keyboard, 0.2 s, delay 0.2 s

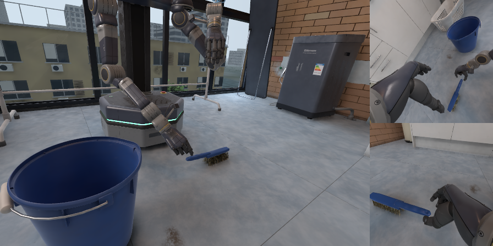R 37 412 706, 46 84 30, 55 0 -83, 29, tips 15 16 125, 15 77 125, 6 43 74, -10 40 66, -21 39 59. L 106 23 814, 0 100 0, 0 0 100, 96, tips 15 12 123, 21 -106 124, 4 -106 125, -13 -107 122, -28 -104 102. Camera 529, 2 37 93, 100 -6 0

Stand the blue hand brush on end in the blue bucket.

R> d3 f14 w2 x12 thumb 1 12 -2 index 1 -12 -2 middle 0 0 -1 ring 0 0 -2 little 0 0 -1
